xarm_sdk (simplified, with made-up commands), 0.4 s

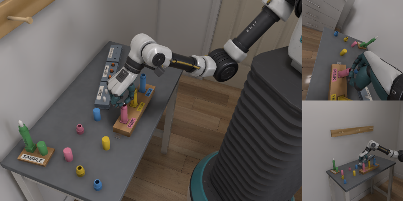R 590 -227 110, -1 0 -100, 96 27 -1, 3, tips 19 32 107, 19 54 107, 6 45 66, -10 42 59, -21 41 53. Base. Camera 817 430 833, -32 -63 -71, -91 41 5
arm.set_servo_cartesian([590.3, -226.8, 110.3, -179.3, 0.1, 105.4])
arm.set_gripper_position(26)
arm.move_thumb(18.6, 31.5, 107.0)
arm.move_index(18.8, 54.3, 107.4)
arm.move_middle(6.0, 44.5, 66.2)
arm.move_ring(-9.8, 42.0, 58.7)
arm.move_little(-21.4, 41.1, 53.2)
base.move(0.0, 0.0, 0.0)

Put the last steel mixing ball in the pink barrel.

arm.set_servo_cartesian([589.7, -226.6, 108.8, -179.4, 0.1, 105.4])
arm.set_gripper_position(0)
arm.move_thumb(17.7, 33.5, 106.0)
arm.move_index(19.2, 50.8, 105.4)
arm.move_middle(6.0, 44.1, 66.8)
arm.move_ring(-9.9, 41.3, 58.9)
arm.move_little(-21.0, 40.6, 53.8)
